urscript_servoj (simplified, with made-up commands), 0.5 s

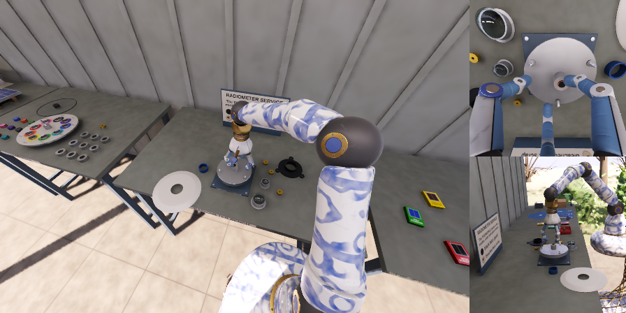R joints -6 35 42 89 -25 66 -8, 467 282 116, 0 0 -100, 49 87 -1, 60, tips 0 -38 147, 32 19 147, -33 19 147. Torso joints 500. Base. Head 17 48. Camera 16 174 672, 64 19 -74, 29 -96 0
servoj([-0.1036, 0.6065, 0.7297, 1.5577, -0.4303, 1.1497, -0.1314])
rq_move(148)
set_thumb([0.000, -0.038, 0.147])
set_index([0.032, 0.019, 0.147])
set_middle([-0.033, 0.019, 0.147])
set_torso([0.500])
set_base([0.000, 0.000, 0.0000])
set_head([0.2892, 0.8393])

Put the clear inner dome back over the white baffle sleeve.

servoj([0.1793, 0.4998, 0.7552, 1.8262, -0.4076, 0.9872, -0.3085])
rq_move(147)
set_base([0.000, 0.000, 0.0002])
set_head([0.2872, 0.8391])
